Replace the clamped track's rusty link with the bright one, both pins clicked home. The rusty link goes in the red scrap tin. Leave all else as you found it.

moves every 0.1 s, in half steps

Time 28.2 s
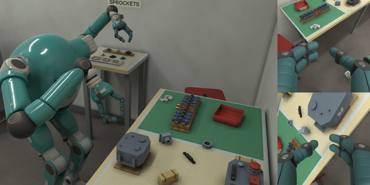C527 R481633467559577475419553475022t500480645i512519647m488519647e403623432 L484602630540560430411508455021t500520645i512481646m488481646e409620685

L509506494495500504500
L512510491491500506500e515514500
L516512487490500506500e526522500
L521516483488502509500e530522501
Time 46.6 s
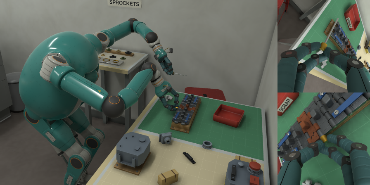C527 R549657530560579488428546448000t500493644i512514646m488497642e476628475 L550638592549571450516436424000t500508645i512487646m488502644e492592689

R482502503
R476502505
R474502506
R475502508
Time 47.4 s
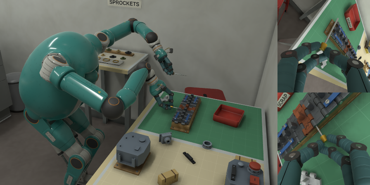C527 R542657533560579488428546448000t500493644i512513646m488496642e476629474 L550638592549571450516436424000t500508645i512487646m488502644e492592689

R471502509e499496496
R471502509e500490496
R473500508e502488495
R477500507e502488495
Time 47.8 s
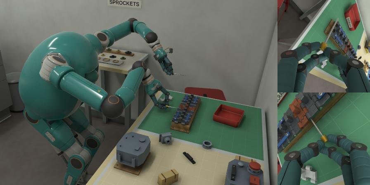C527 R537657534559580488428546448000t500494644i512514646m488496642e476628474 L550638592549571450516436424000t500508645i512487646m488502644e492592689

R483498507t500522487i500479490m500491494e501492497
R487498505t500516492i500483493m500495497e500496500
R491500504t500511495i500487495m500499499e501494497
R494502502m500498499e503488497
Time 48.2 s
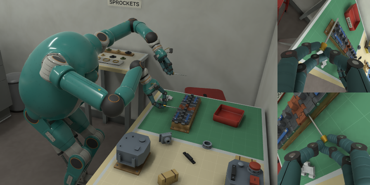C527 R534657535559580488428546448000t500493644i512514646m488498643e476626473 L550638592549571450516436424000t500508645i512487646m488502644e492592689

R496500501
hold
hold
hold
Rt500506498i500493498m500498500
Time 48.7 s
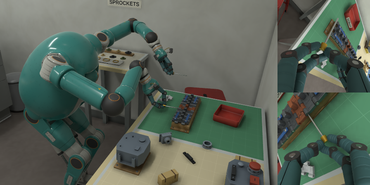C527 R534657535559580488428546448000t500493644i512515646m488499643e476625473 L550638592549571450516436424000t500508645i512487646m488502644e492592689

R500498500t500499500i500499500m500499500
Rt500499500i500501500m500501500
R500498500t500498500i500503500m500503500
R500496500t500497500i500504500m500505500
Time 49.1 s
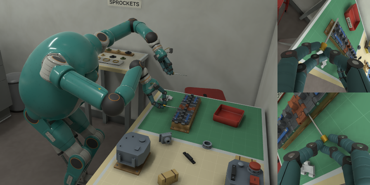C527 R534657535559580488428546448001t500490645i512517647m488500643e476625473 L550638592549571450516436424000t500508645i512487646m488502644e492592689

R498490501t500491500i500508499m500514501
R494482502500498500500t500491500i500506499m500515502
R494476502498494501500i500502500m500513503
R498472501493484503500t500496500i500497500m500508502
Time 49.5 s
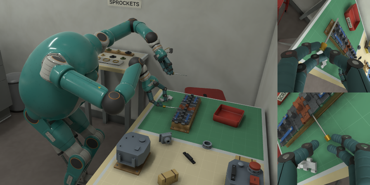C527 R533653536559580489430544444020t500481645i512523646m488515646e477623473 L550638592549571450516436424000t500508645i512487646m488502644e492592689

R504470499490472506500m500505501
R511470496484458509500
R517476493480448508500
R520480492480442508500
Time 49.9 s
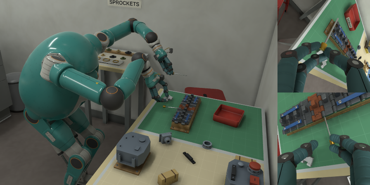C527 R536647535556583498451532419022t500480645i512520646m488519646e476616469 L550638592549571450516436424000t500508645i512487646m488502644e492592689

R523482493480440508500
R527484492478438504500
R528488489479438502500
R528488489481438501500
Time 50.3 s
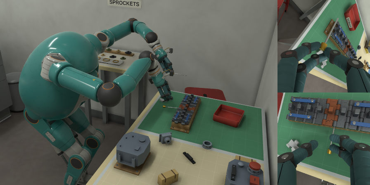C527 R541644533551585510493516402022t500480645i512519646m488519646e474610465 L550638592549571450516436424000t500508645i512487646m488502644e492592689

R529490491481436501500
R530490490482436498500
R530492488483436494500
R530492488484436493500
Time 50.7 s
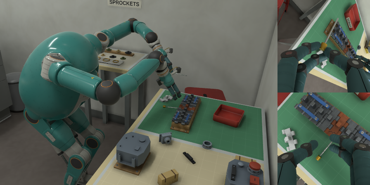C527 R547642532545587521535504406022t500480645i512519646m488519646e473607464 L550638592549571450516436424000t500508645i512487646m488502644e492592689

R530494490486436491500
R530496490487436490500
R530498490487436488500
R530500490488436485500
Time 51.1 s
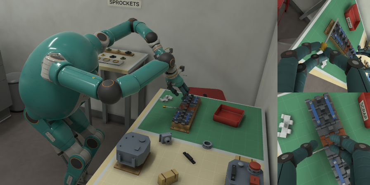C527 R554640530537586534578491438022t500480645i512519646m488519646e475607465 L550638592549571450516436424000t500508645i512487646m488502644e492592689

R530502490490438485500
R529504491491438482500
R526508490493438481500
R520512492493444483500
